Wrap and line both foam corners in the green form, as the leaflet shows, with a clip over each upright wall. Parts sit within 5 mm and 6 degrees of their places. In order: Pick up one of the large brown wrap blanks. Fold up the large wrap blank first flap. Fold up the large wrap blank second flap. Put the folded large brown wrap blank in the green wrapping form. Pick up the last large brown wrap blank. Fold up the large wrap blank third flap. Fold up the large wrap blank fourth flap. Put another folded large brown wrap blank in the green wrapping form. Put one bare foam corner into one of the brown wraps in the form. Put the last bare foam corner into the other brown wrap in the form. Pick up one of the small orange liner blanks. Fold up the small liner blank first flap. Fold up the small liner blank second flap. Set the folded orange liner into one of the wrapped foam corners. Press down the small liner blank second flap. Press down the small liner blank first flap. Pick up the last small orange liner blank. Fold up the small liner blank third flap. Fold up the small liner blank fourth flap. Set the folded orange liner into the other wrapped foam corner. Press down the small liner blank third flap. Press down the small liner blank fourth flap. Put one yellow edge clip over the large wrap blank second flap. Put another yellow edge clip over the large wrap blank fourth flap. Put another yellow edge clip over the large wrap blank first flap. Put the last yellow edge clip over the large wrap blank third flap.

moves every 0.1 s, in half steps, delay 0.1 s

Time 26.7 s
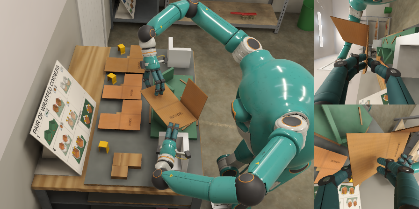C545 R508742512515584449553449432049t500466645i512532647m488532646e546695600 L527750467522500598500600500000t500507645i512494646m488493646e576717381

R522434458526504517500
R528440451526506517500 Li500523486m500526485
R533452444528506518500t500502500
R537466438531506519500
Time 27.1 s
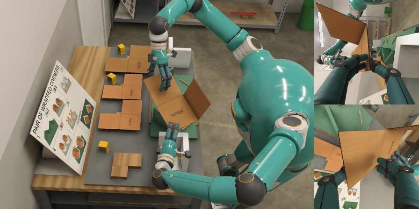C545 R513728504503594465555469422049t500466645i512532647m488532646e547683589 L528749467522499598500600501000t500508645i512495645m488492646e576717381

R541480432531506519500 Lt500469479i500521488
R542490429526506518500
R543502431519504513500t500502500 L500500500
R542512434510502506500t500503500e512478428
